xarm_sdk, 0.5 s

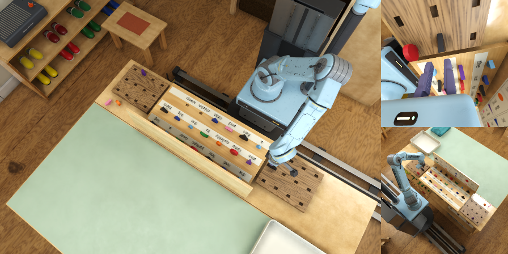R 429 217 76, 0 0 -100, 100 1 0, 22. Base. Camera 863 173 1342, -27 -26 -93, -57 82 -6
arm.set_servo_cartesian([429.3, 217.4, 76.1, -179.8, 0.1, 90.7])
arm.set_gripper_position(261)
base.move(0.0, 0.0, 0.0)

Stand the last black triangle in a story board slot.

arm.set_servo_cartesian([432.9, 227.4, 64.9, -179.8, 0.0, 90.7])
base.move(0.1, -0.2, 0.0)
